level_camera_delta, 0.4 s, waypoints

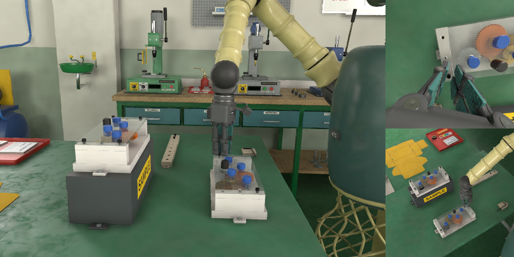R 97 324 1021, 0 100 0, -46 0 -89, 16. Base. Camera 1271, 0 25 97, 100 -2 0

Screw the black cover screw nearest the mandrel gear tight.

R500500508500398499499 B500500500
